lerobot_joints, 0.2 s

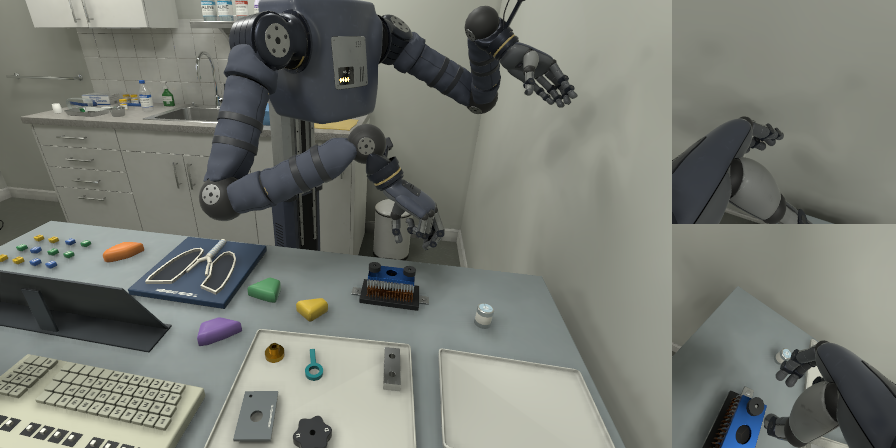R joints 6 32 -25 128 25 -80 16, 428 -150 155, -1 0 -100, 91 42 0, 41, tips 15 19 125, 24 75 126, 6 75 125, -10 40 66, -22 39 60. L joints 51 38 -36 134 24 -113 126, 531 182 420, 60 -45 -66, -50 -86 13, 96, tips 15 12 123, 21 -106 124, 4 -106 125, -13 -107 122, -28 -104 102. Torso joints 855. Base. Camera 758 -741 535, -60 65 -46, 73 68 0
{"right_j1.pos": 6.3, "right_j2.pos": 31.9, "right_j3.pos": -25.0, "right_j4.pos": 128.0, "right_j5.pos": 24.9, "right_j6.pos": -79.7, "right_j7.pos": 16.0, "right_grip.pos": 43, "right_thumb_x.pos": 15.2, "right_thumb_y.pos": 18.7, "right_thumb_z.pos": 124.6, "right_index_x.pos": 23.5, "right_index_y.pos": 74.7, "right_index_z.pos": 125.6, "right_middle_x.pos": 6.1, "right_middle_y.pos": 74.8, "right_middle_z.pos": 125.0, "right_ring_x.pos": -9.8, "right_ring_y.pos": 40.2, "right_ring_z.pos": 66.1, "right_little_x.pos": -21.5, "right_little_y.pos": 39.2, "right_little_z.pos": 59.7, "left_j1.pos": 50.7, "left_j2.pos": 37.9, "left_j3.pos": -36.3, "left_j4.pos": 133.8, "left_j5.pos": 24.2, "left_j6.pos": -112.8, "left_j7.pos": 125.5, "left_grip.pos": 100, "left_thumb_x.pos": 15.0, "left_thumb_y.pos": 12.0, "left_thumb_z.pos": 123.1, "left_index_x.pos": 21.1, "left_index_y.pos": -105.6, "left_index_z.pos": 124.2, "left_middle_x.pos": 4.0, "left_middle_y.pos": -106.2, "left_middle_z.pos": 125.3, "left_ring_x.pos": -12.6, "left_ring_y.pos": -106.9, "left_ring_z.pos": 121.5, "left_little_x.pos": -28.2, "left_little_y.pos": -104.4, "left_little_z.pos": 102.2, "t1.pos": 855.3, "forward.pos": 0.0, "left.pos": 0.0, "turn_left.pos": 0.0}

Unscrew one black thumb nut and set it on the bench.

{"right_j1.pos": 2.7, "right_j2.pos": 22.5, "right_j3.pos": -27.1, "right_j4.pos": 128.6, "right_j5.pos": 2.0, "right_j6.pos": -88.0, "right_j7.pos": 33.5, "right_grip.pos": 43, "right_thumb_x.pos": 15.3, "right_thumb_y.pos": 18.2, "right_thumb_z.pos": 124.7, "right_index_x.pos": 23.5, "right_index_y.pos": 74.9, "right_index_z.pos": 125.7, "right_middle_x.pos": 6.9, "right_middle_y.pos": 75.5, "right_middle_z.pos": 125.4, "right_ring_x.pos": -9.9, "right_ring_y.pos": 40.4, "right_ring_z.pos": 66.7, "right_little_x.pos": -21.4, "right_little_y.pos": 39.3, "right_little_z.pos": 59.7, "left_j1.pos": 50.7, "left_j2.pos": 37.9, "left_j3.pos": -36.3, "left_j4.pos": 133.7, "left_j5.pos": 24.2, "left_j6.pos": -112.7, "left_j7.pos": 125.5, "left_grip.pos": 100, "left_thumb_x.pos": 15.0, "left_thumb_y.pos": 12.0, "left_thumb_z.pos": 123.1, "left_index_x.pos": 21.1, "left_index_y.pos": -105.6, "left_index_z.pos": 124.2, "left_middle_x.pos": 4.0, "left_middle_y.pos": -106.2, "left_middle_z.pos": 125.3, "left_ring_x.pos": -12.6, "left_ring_y.pos": -106.9, "left_ring_z.pos": 121.5, "left_little_x.pos": -28.2, "left_little_y.pos": -104.4, "left_little_z.pos": 102.2, "t1.pos": 855.3, "forward.pos": 0.0, "left.pos": 0.0, "turn_left.pos": 0.0}
